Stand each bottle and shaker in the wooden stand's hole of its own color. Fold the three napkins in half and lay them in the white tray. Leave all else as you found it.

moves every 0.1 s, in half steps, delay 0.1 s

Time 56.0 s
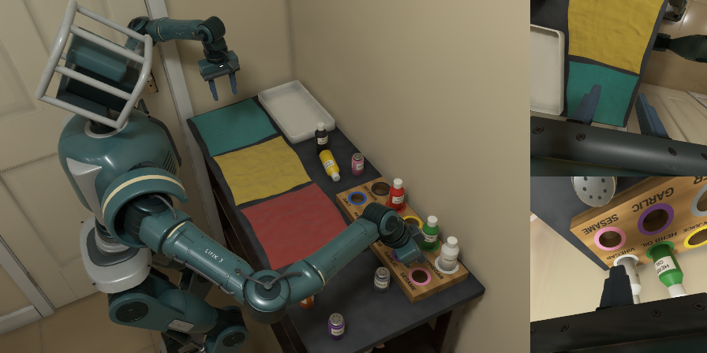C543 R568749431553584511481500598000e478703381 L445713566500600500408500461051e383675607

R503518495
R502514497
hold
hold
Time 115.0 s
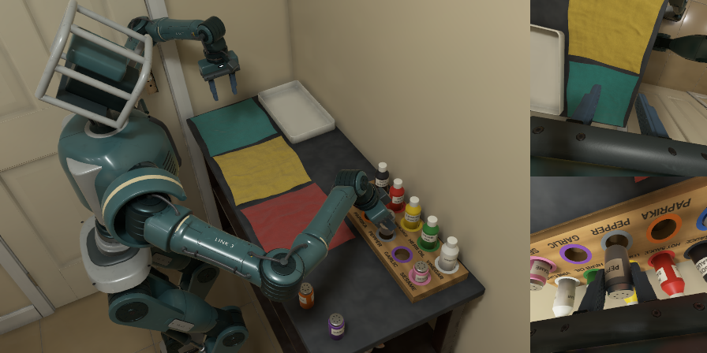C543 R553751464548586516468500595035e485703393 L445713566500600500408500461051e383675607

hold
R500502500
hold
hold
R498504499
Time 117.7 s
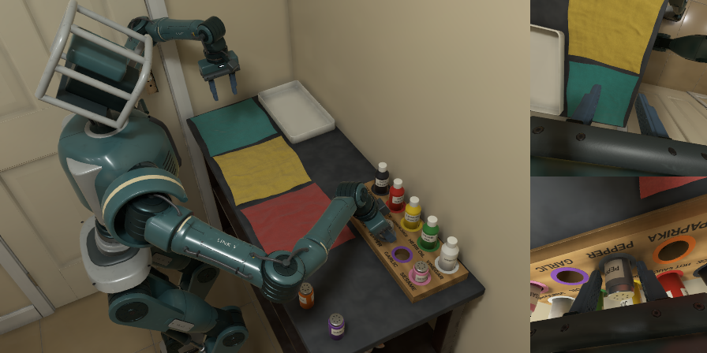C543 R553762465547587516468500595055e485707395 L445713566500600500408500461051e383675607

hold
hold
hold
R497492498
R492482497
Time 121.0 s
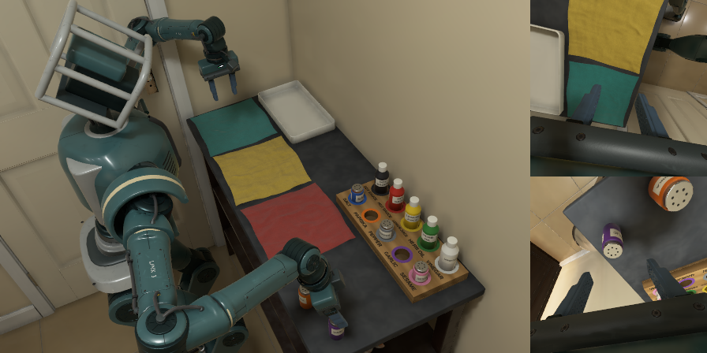C543 R514746399534594504489500599076e438681351 L445713566500600500408500461051e383675607

R496540492498500499496e500508500
R499546494500500500495
R498546496500500500495
R498540499500500500495
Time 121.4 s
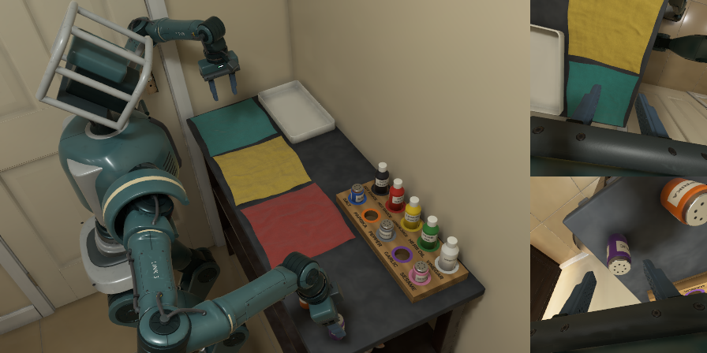C543 R513756397534594504489500599067e438682351 L445713566500600500408500461051e383675606

R499532502500500500495
R500526500500500500496
R500520500
R500512500
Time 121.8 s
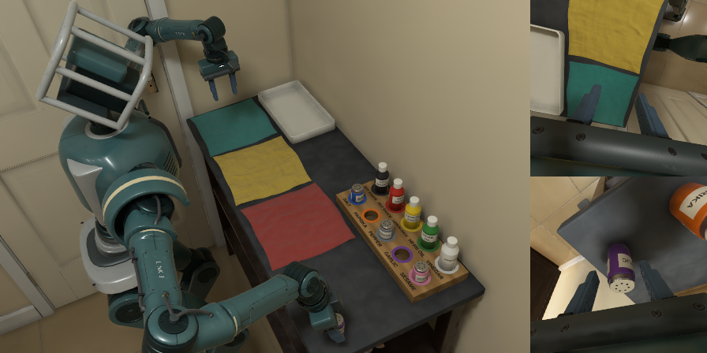C543 R513763398534594504489500599060e440683351 L445713566500600500408500461051e383675606

R500506500
hold
hold
R500500500500500500495
hold
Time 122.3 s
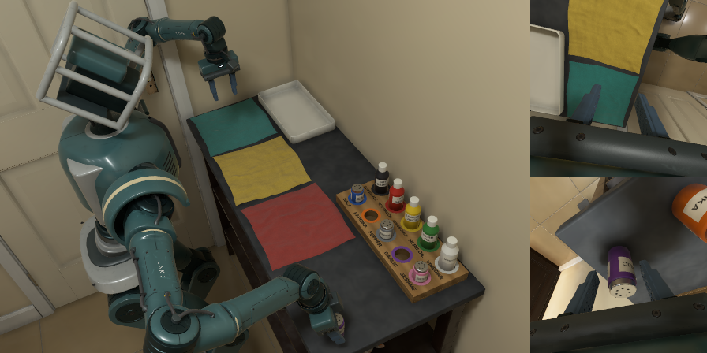C543 R513764398534594504489500599060e441684351 L445713566500600500408500461051e383675606

R500500500500500500495
hold
R500500500500500500495
hold
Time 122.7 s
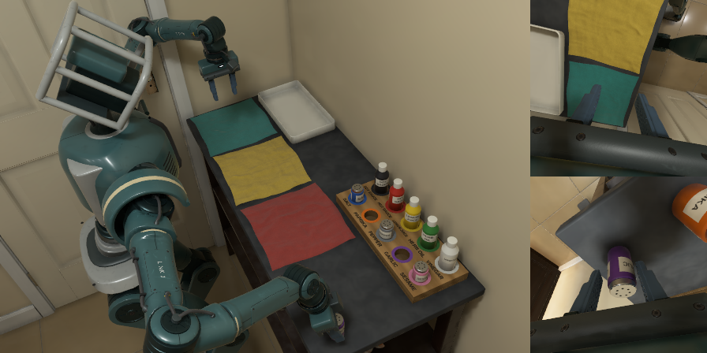C543 R513764398534594504489500599050e441684352 L445713566500600500408500461051e383675606

R500500500500500500495
hold
R500500500500500500495
hold
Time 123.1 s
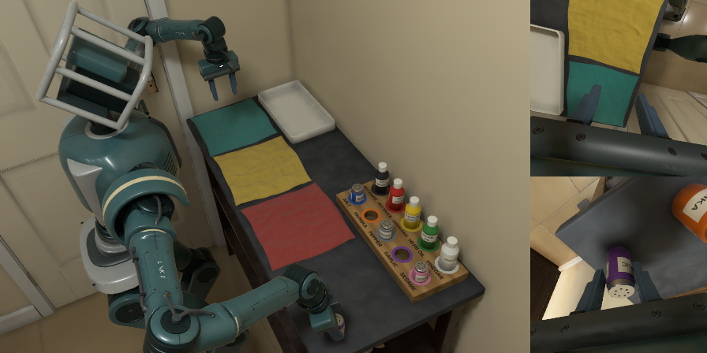C543 R513764398534594504489500599040e441684352 L445713566500600500408500461051e383675606

R500500500500500500495
hold
hold
R500500500500500500505
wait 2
R502490501
R503480502
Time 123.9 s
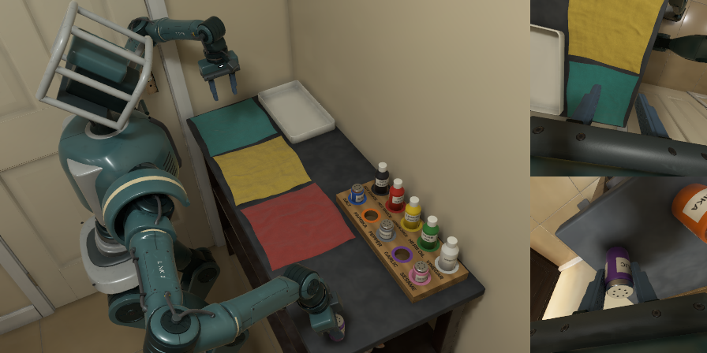C543 R513764398534594504489500599035e441684352 L445713566500600500408500461051e383675606

R505470503
R510464507
R515464514
R517468521500498500500
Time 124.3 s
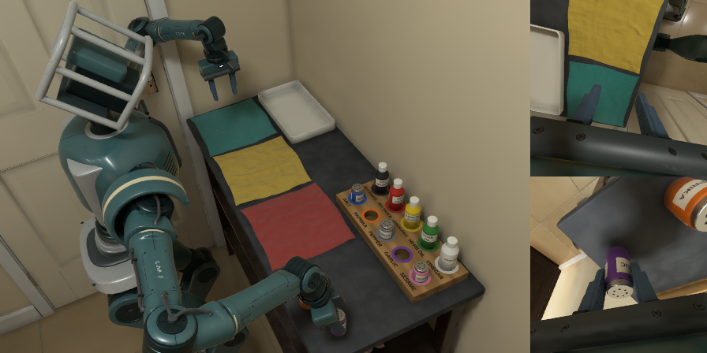C543 R514758398534594504489500599035e440683351 L445713566500600500408500461051e383675606

R521470533500496500500
R527470546500494500500
R533472560500492500500
R535476566500490500500
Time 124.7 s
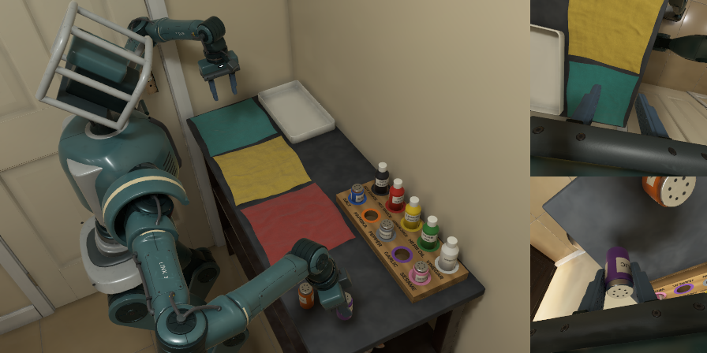C543 R519751406534594505486500599035e446686353 L445713566500600500408500461051e383675606

R538484566500490500500e560520529
R540492562501490498500e560518537
R544496565501490498500e561518542
R546498568500490500500
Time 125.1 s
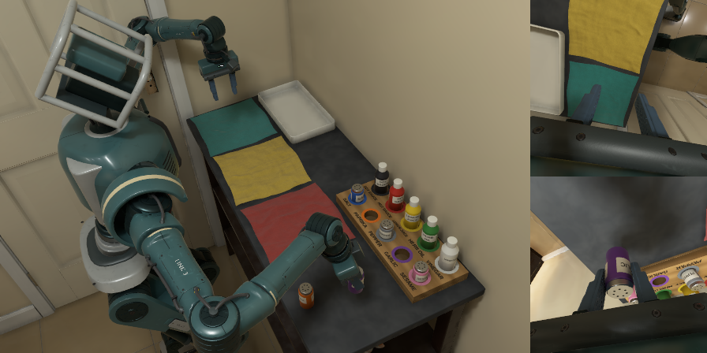C543 R526747418533594507480500598035e459691360 L445713566501600500408500461051e383674607

R549498568500490500500
R550498562500490500500
R553498554501492498500
R552502544501494498500
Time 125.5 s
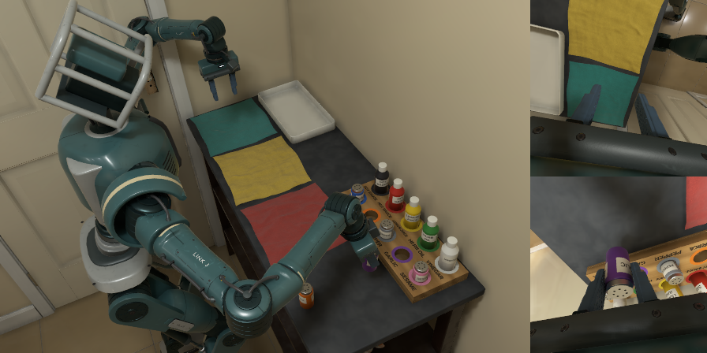C543 R538746434532594510471500596035e472696372 L445713566500600500408500461051e383675607

R552504534
R552504530500498500500
R548508525
R542512520
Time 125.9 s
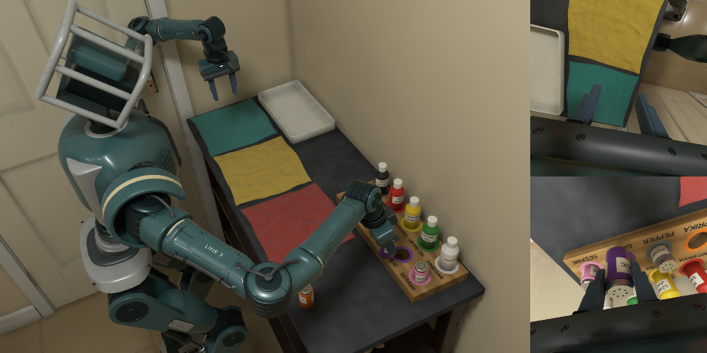C543 R550747443532594511468500595035e481698383 L445713566500600500408500461051e383675607

R533512515499498497500
R527514510
R519518508500500500500
R511522505
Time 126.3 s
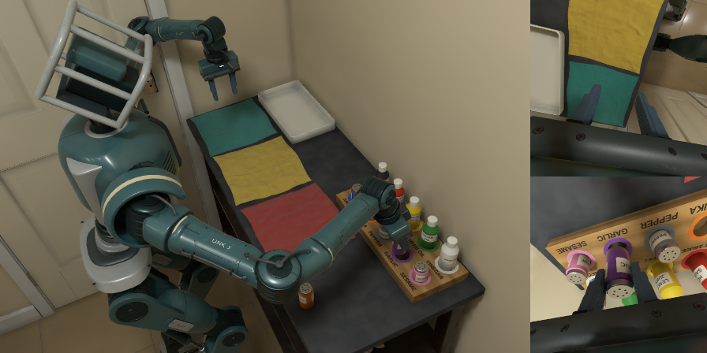C543 R558749446533594511467500594035e485700390 L445713566500600500408500461051e383675607

R507518504
R505512503
R502506501
hold
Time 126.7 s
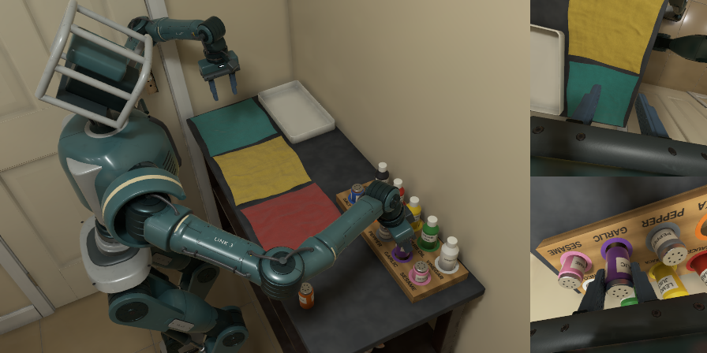C543 R560753448532594511467500595035e486701393 L445713566500600500408500461051e383675607

hold
hold
R500502500
R502504501
R502506501
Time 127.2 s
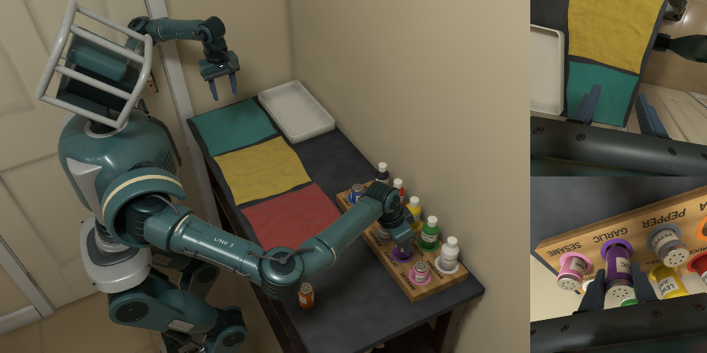C543 R560754447532594511468500595035e485701393 L445713566500600500408500461051e383675607

R500506500
R500508500
R500510500
R500514500
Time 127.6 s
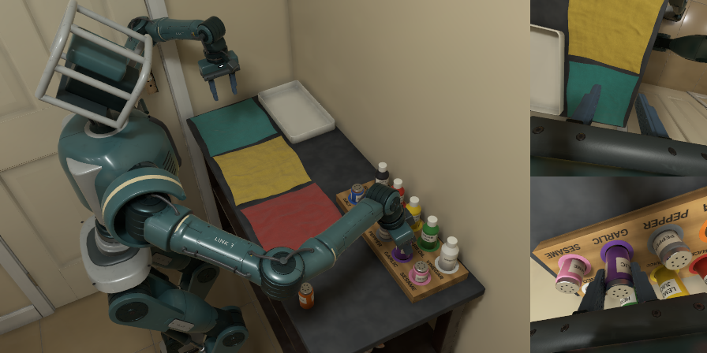C543 R560756447532594511468500595035e485702393 L445713566500600500408500461051e383675607

R498516499
R498516499
R500516500
R502514501
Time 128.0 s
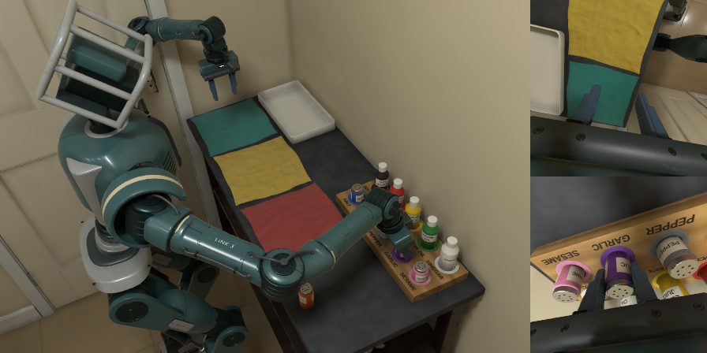C543 R560759447532594511468500595035e485703393 L445713566500600500408500461051e383675607

R500510500
R498506499
hold
hold
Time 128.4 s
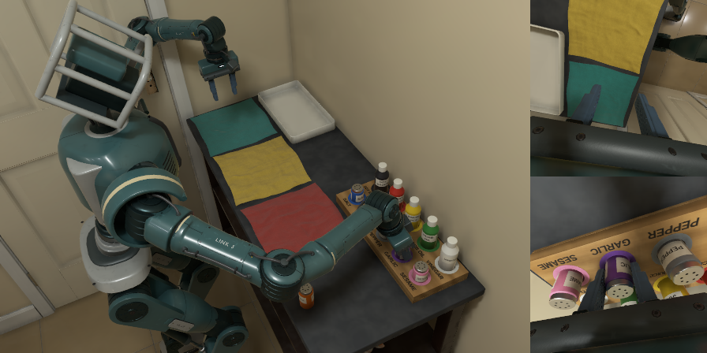C543 R560761448532594511468500595035e485704393 L445713566500600500408500461051e383675607

R500500500500500500521
hold
hold
hold
hold
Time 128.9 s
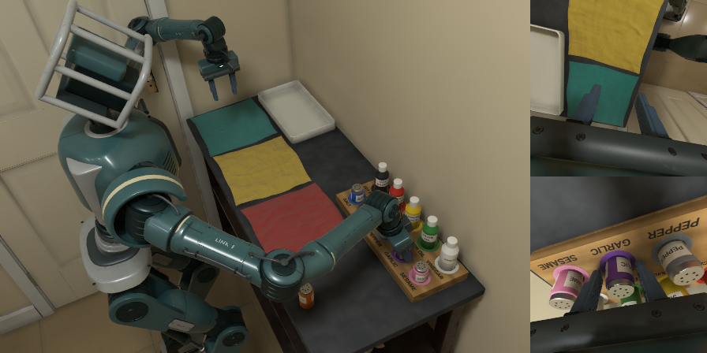C543 R560761448532594511468500595054e485704393 L445713566500600500408500461051e383675607

hold
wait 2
R497492498
R492482497
R489470495
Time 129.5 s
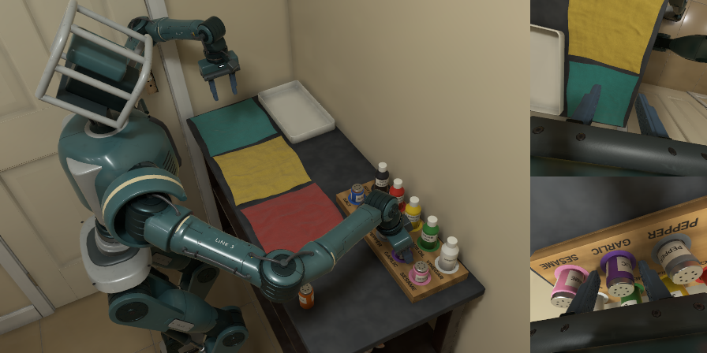C543 R560760447532594511468500595056e485704393 L445713566500600500408500461051e383675607

R484464495
R479462491
R475464491
R470472487
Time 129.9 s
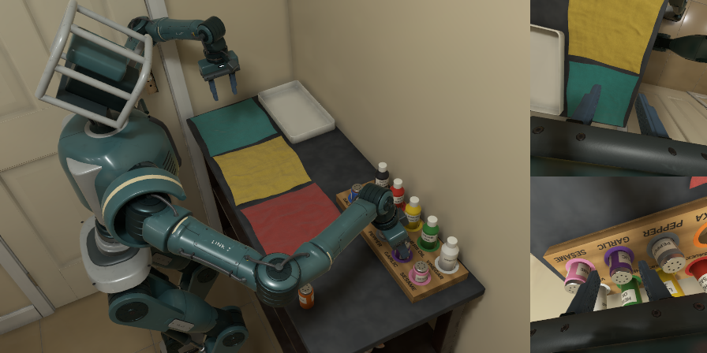C543 R556752446533594511468500595056e484701389 L445713566500600500408500461051e383675607

R466480487500500500506
R458482484499498502500
R448482478501498503514
R437482473501498503500
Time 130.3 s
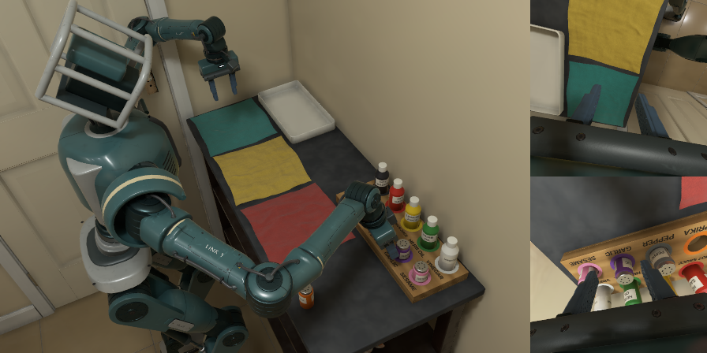C543 R547748442532594511467500594066e480699382 L445713566500600500408500461051e383675607

R430484468498498503508
R427488466498496503500
R424492467499496504500
R424496467499496504500
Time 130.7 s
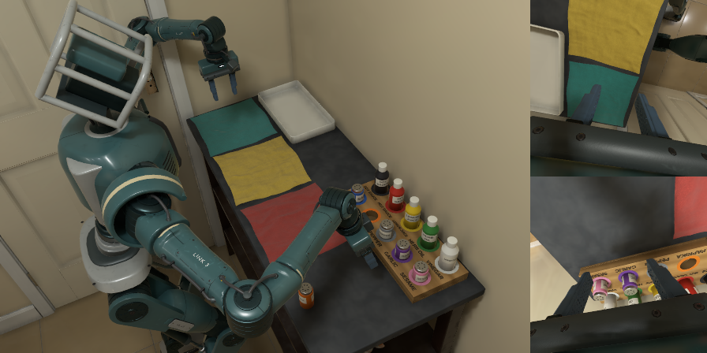C543 R531745435530595511465500594079e471695370 L445713566500600500408500461051e383675607

R427498466499496504500
R432500469
R437500473499498502500
R443500474498498503500
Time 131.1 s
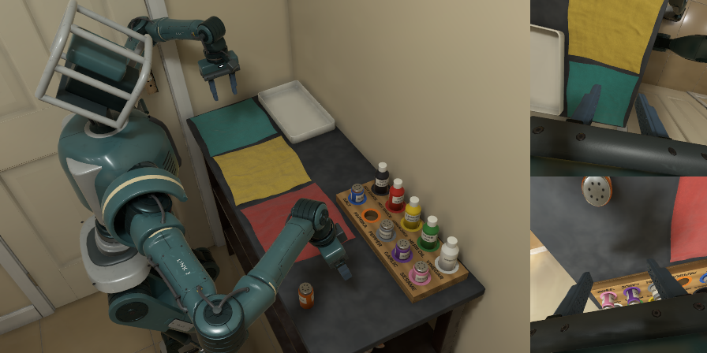C543 R515744428528595511463500593079e459691360 L445713566500600500408500461051e383675607

R449500476
R455502480501498503500
R462502482
R467502485
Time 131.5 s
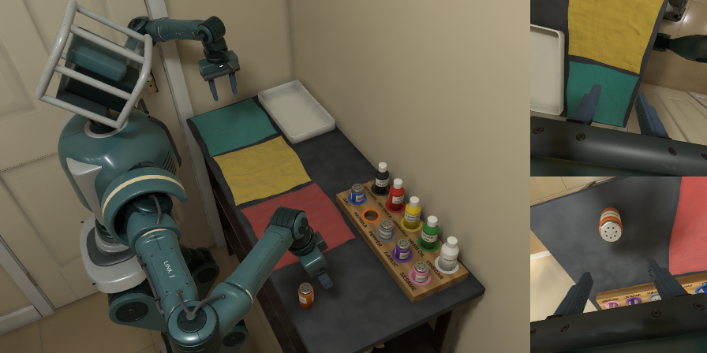C543 R504745423526596511461500592079e449687355 L445713566500600500408500461051e383675607

R472502489499500502500
R481506490
R486512493499498502497
R489522495500498500497
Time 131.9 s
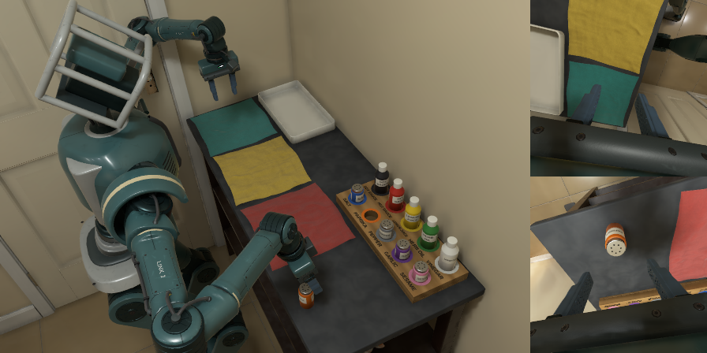C543 R498746420526596511461500592079e444684353 L445713566500600500408500461051e383675607

R491530496500500500496
R493540496
R495546497500500500495
R498544499
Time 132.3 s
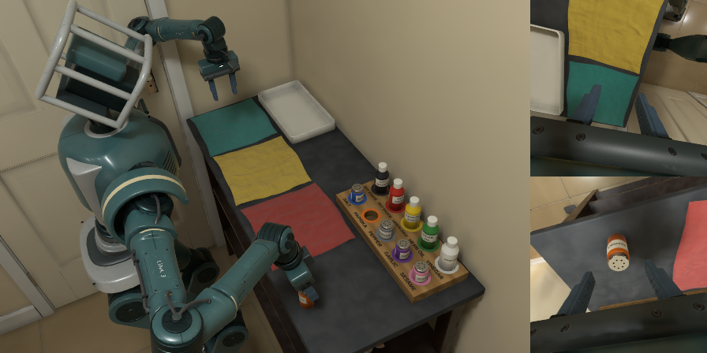C543 R496752420525596511461500592073e443684352 L445713566500600500408500461051e383675607

R498538499500500500495
R498532499
R500526500500500500497
R500520500
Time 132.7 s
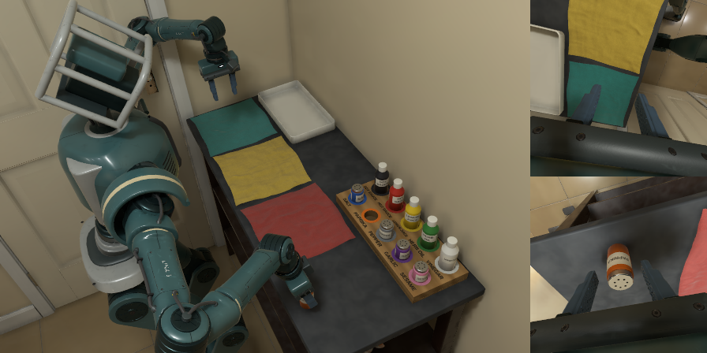C543 R496761420525596511461500592060e445685353 L445713566500600500408500461051e383675607

R500514500
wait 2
R500500500
hold
R500500500500500500495
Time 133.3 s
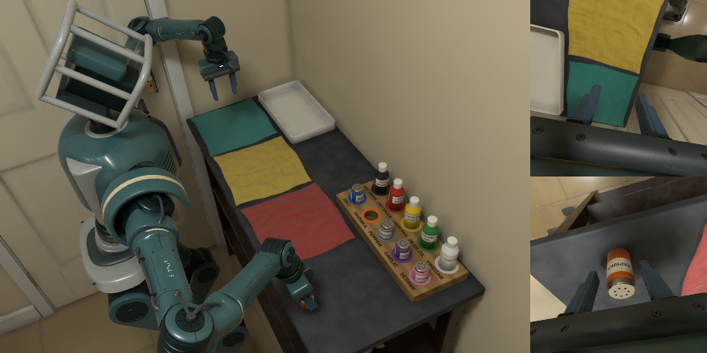C543 R496764420525596511461500592060e446686353 L445713566500600500408500461051e383675607

hold
R500500500500500500495
hold
R500500500500500500495
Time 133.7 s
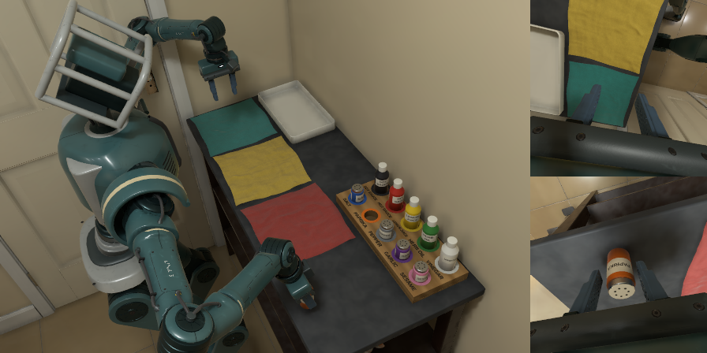C543 R496764420525596511461500592051e446686353 L445713566500600500408500461051e383675607

hold
R500500500500500500495
hold
R500500500500500500495
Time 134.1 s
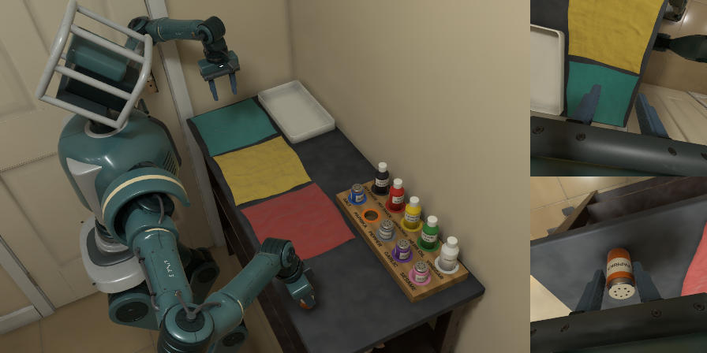C543 R496764420525596511461500592040e446686353 L445713566500600500408500461051e383675607

hold
R500500500500500500495
hold
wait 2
R502490501
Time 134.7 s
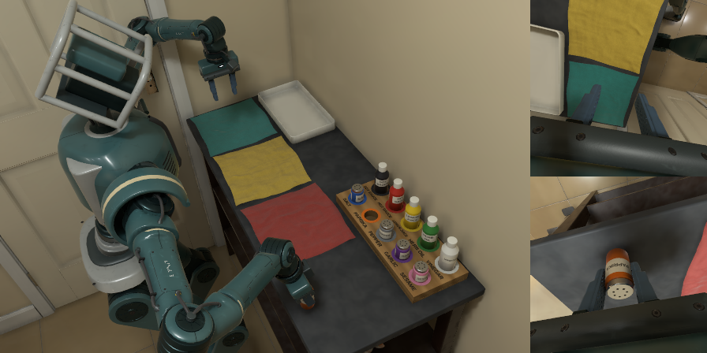C543 R496764420525596511461500592035e446686353 L445713566500600500408500461051e383675607

R503480502
R506470506
R508466510
R511466517
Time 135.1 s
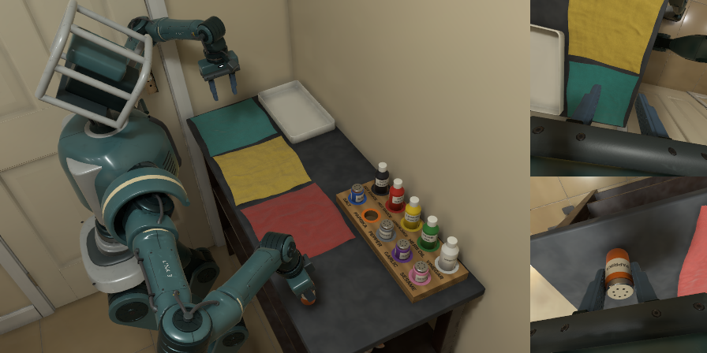C543 R497759420525596511461500592035e445685353 L445713566500600500408500461051e383675607

R512470525
R519474536
R523474549
R526476562
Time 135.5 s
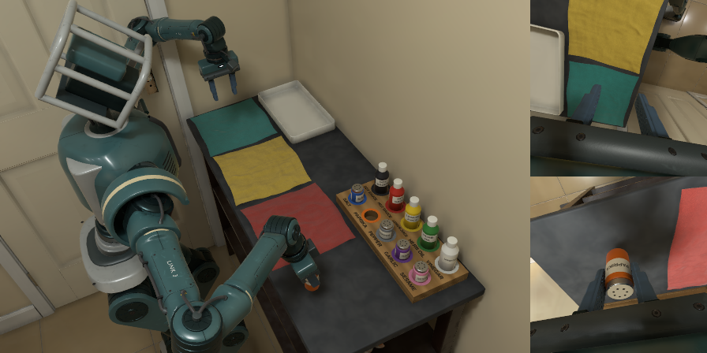C543 R500752427525596511461500592035e450688355 L445713566500600500408500461051e383675607

R531478573e573526545
R535482578
R537486579
R539492578
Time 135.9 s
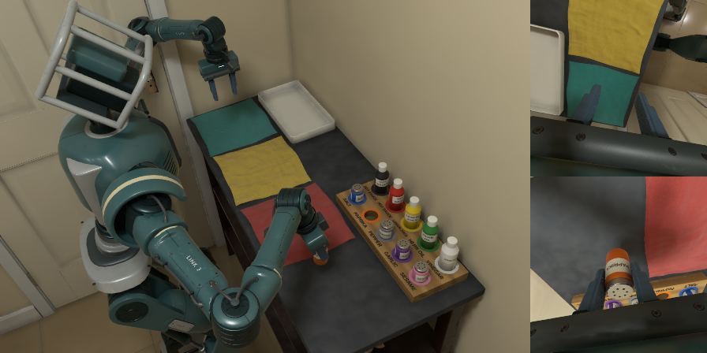C543 R507748443525596510461500592035e465694365 L445713566500600500408500461051e383675607

R542496578
R543498576
R544498575
R545496570
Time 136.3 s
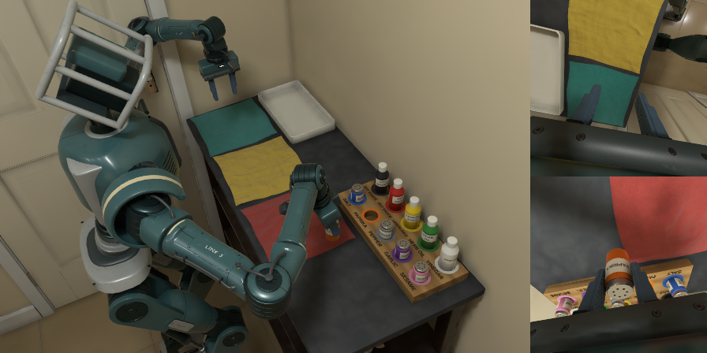C543 R517747460525596510461500592035e479698381 L445713566500600500408500461051e383675607

R547498564
R549500553
R549500542
R550502533
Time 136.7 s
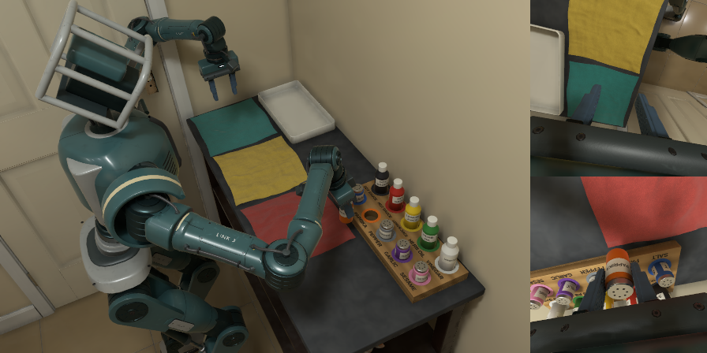C543 R528746473525596510461500592035e487700396 L445713566500600500408500461051e383675607

R551506528
R548508525
R543508519
R535510516
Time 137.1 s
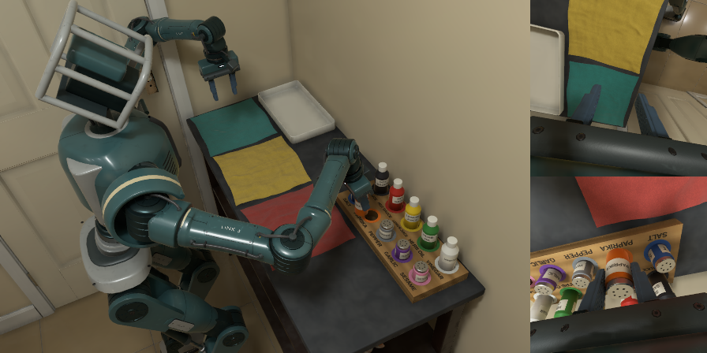C543 R539748480525596511461500592035e491701406 L445713566500600500408500461051e383675607

R527514513
R518518509
R511520505
R508518503
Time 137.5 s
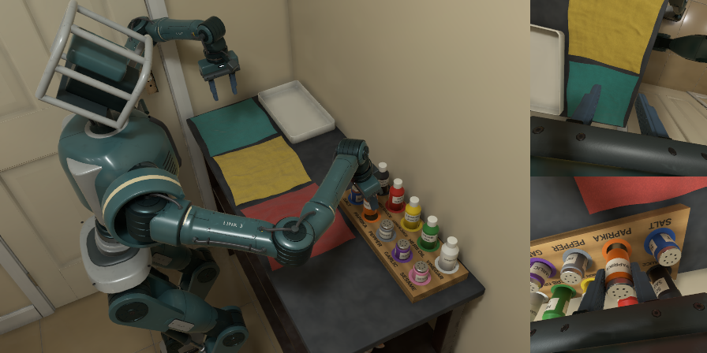C543 R544751482526596511461500592035e492702412 L445713566500600500408500461051e383675607

R506514502
hold
hold
hold
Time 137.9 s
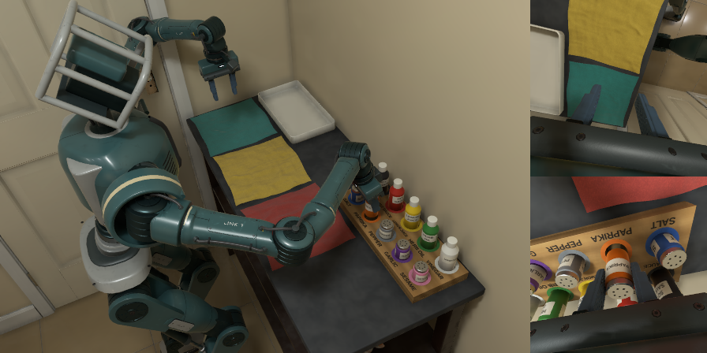C543 R545754482526596511461500592035e492703413 L445713566500600500408500461051e383675607

R498502499
R498506499
R498508499
R499508497
R498510499
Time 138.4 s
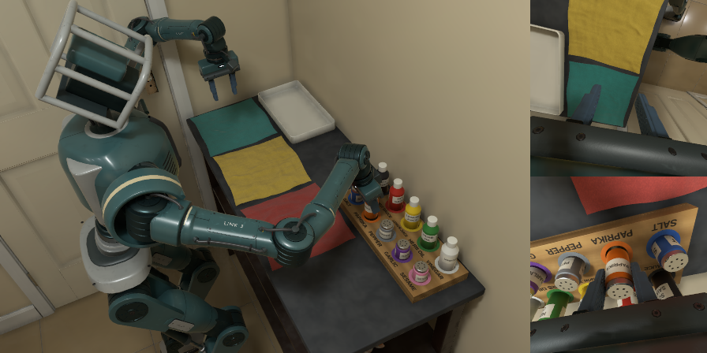C543 R545755482526596511461500592035e491703413 L445713566500600500408500461051e383675607

R500512500
R500514500
R500516500
R500516500
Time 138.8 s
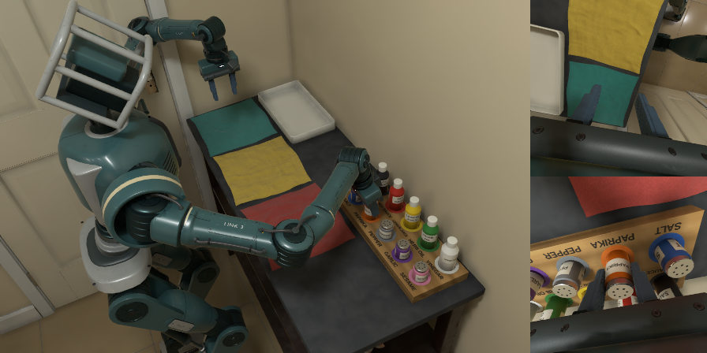C543 R545758482526596511461500592035e491704413 L445713566500600500408500461051e383675607

R500516500
R500514500
R500510500
R499506502
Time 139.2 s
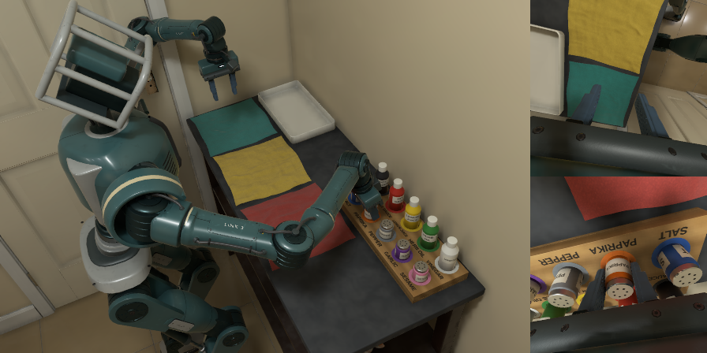C543 R545761482526596511461500592035e491706413 L445713566500600500408500461051e383675607

hold
hold
hold
R500500500500500500521
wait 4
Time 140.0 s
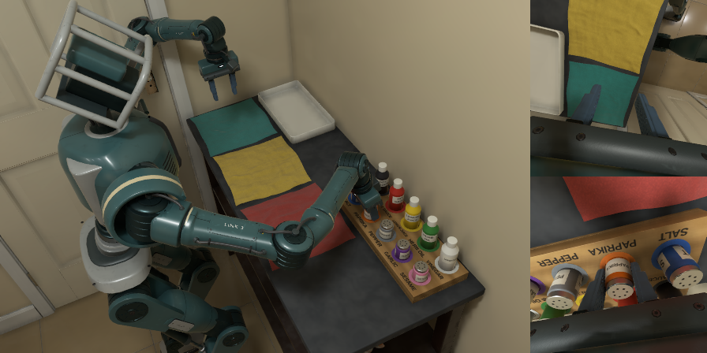C543 R545762482526596511461500592035e491706413 L445713566500600500408500461051e383675607

hold
hold
hold
hold
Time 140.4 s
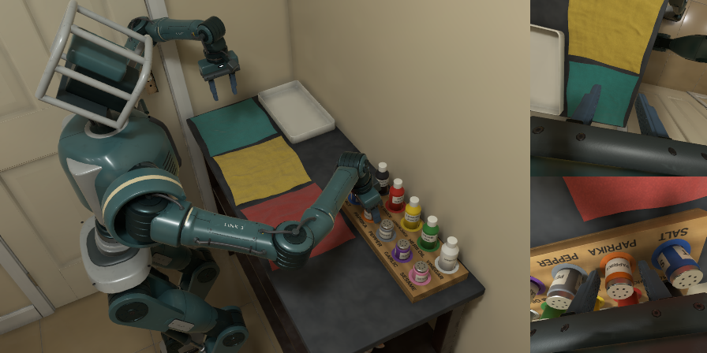C543 R545762482526596511461500592056e491706413 L445713566500600500408500461051e383675607

hold
R497492498 L501500498
R491482496 L503500495
R484470495 L504502491
R481464492 L506504487
R477460492 L509504487
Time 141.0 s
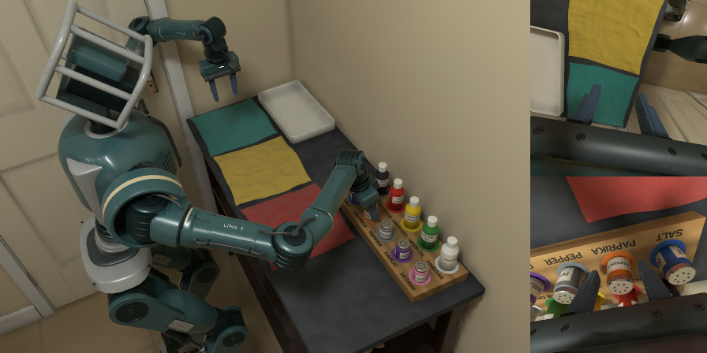C543 R543758481526596511461500592056e491705411 L445713565500600500408500461051e384674606

R475462491 L511506483
R472468489501504503500 L513510477
R469474485502508504500 L515516474
R470480483501512506500 L518520473
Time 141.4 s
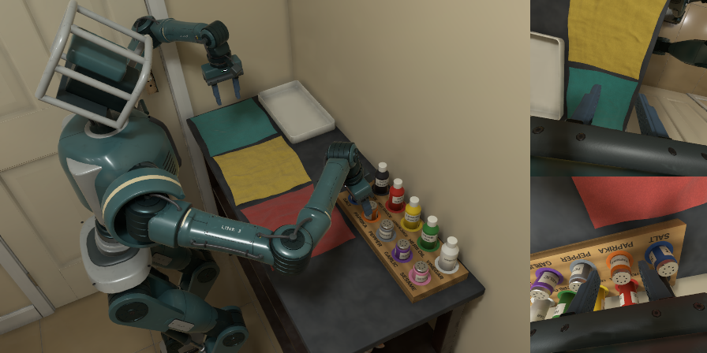C543 R537750479525596511462500592056e490701406 L448715561500600500408500461051e389674606

R473484482502516508497 L518522476500500500497
R476486482503522509500 L518526476
R474486481503528509500 L519530472
R473488480505530510500 L520532470500500500500
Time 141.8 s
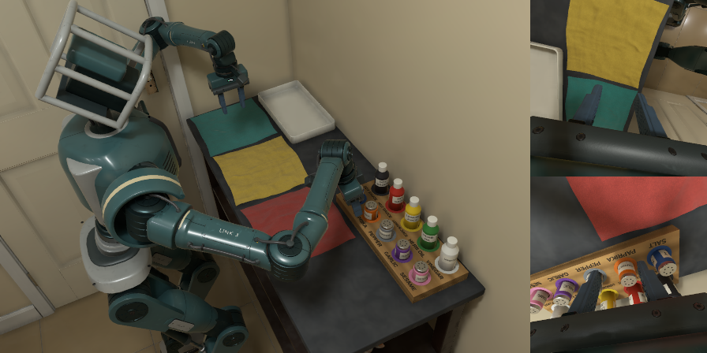C543 R531746475522597510474496596053e489700401 L451720555500600500408500461048e395675604

R474490478504532512500 L521534468
R473494480503532514500 L524534468e536500485
R472496484506532513497 L525534466e536502485
R473500487506534513500 L523534465
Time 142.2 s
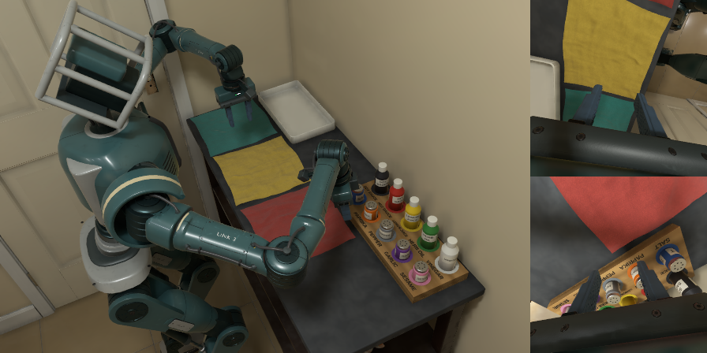C543 R525744470515599508498492600053e488700397 L456728548500600500408500461048e403676601

R471502486504534512500 L522534462
R473502487504532512500 L524532463
R474504488506532513500 L523530465
R478506490506534513500 L524530463
